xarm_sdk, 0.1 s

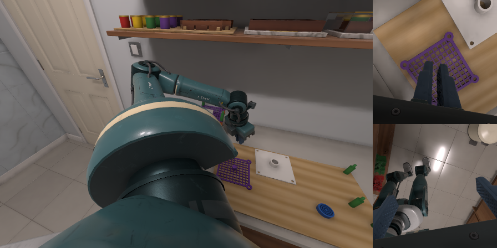R 284 -304 478, 0 0 -100, 0 -100 0, 110. L 367 457 163, 33 7 -94, 23 -97 1, 8. Base. Head 77 38. Camera 49 84 588, 18 77 -62, 97 -22 0
right.set_servo_cartesian([284.3, -304.4, 477.8, -180.0, 0.0, -0.1])
right.set_gripper_position(850)
left.set_servo_cartesian([367.5, 456.6, 162.9, 179.6, -19.7, 13.2])
left.set_gripper_position(63)
base.move(0.0, 0.0, 0.0)
head.move(77.1, 38.0)

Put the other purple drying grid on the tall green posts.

right.set_servo_cartesian([284.3, -304.5, 477.8, -180.0, 0.0, -0.1])
left.set_servo_cartesian([355.4, 439.9, 123.9, 179.7, -19.8, 13.1])
left.set_gripper_position(255)
head.move(77.0, 38.0)
